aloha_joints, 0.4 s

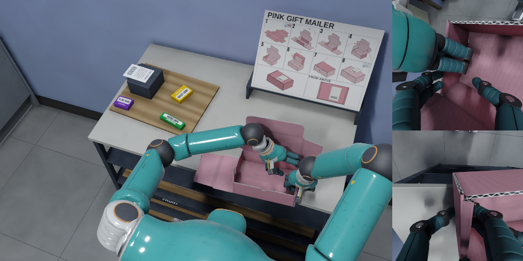R joints 124 45 -140 113 -93 23 172, 454 -148 880, 23 11 -97, -9 99 9, 5, tips 0 -12 145, 12 11 146, -12 11 146. L joints 71 25 -54 89 72 -67 -10, 481 -110 928, 12 -56 -82, -17 80 -57, 53, tips 0 36 145, 12 -34 147, -12 -34 147. Torso joints 485. Base. Camera -259 -159 2129, 53 28 -80, 37 -93 -8
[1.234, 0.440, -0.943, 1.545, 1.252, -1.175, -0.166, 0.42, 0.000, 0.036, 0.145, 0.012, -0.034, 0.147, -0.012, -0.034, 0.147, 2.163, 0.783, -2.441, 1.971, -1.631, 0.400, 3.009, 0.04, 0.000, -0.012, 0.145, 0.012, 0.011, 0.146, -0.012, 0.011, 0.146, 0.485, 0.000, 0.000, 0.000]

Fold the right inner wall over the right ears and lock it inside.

[1.213, 0.430, -0.957, 1.530, 1.236, -1.154, -0.180, 0.42, 0.000, 0.036, 0.146, 0.012, -0.034, 0.147, -0.012, -0.035, 0.147, 2.163, 0.783, -2.441, 1.970, -1.629, 0.399, 3.006, 0.00, 0.000, -0.005, 0.142, 0.012, 0.005, 0.144, -0.012, 0.005, 0.144, 0.485, 0.000, 0.000, 0.000]
